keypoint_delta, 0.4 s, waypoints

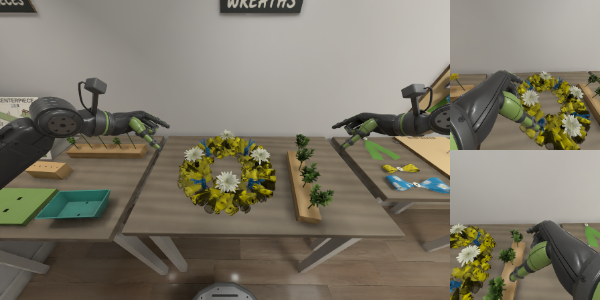R 391 300 417, -59 79 19, 29 -1 96, 72, tips 15 -12 123, 16 106 124, 6 44 74, -10 40 66, -21 39 60. L -195 277 385, 70 71 6, 9 -1 -100, 72, tips 15 12 123, 15 -105 124, 6 -43 75, -10 -40 66, -21 -39 59. Base. Camera 544, 0 66 75, 100 0 0

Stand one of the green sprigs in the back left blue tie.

R501501500499499496501499505t500500500i501500500m500500500r500500500l501500500 L501500500500500496500500505t500500500i500500501m500500500r500500500l500500500 B523537478
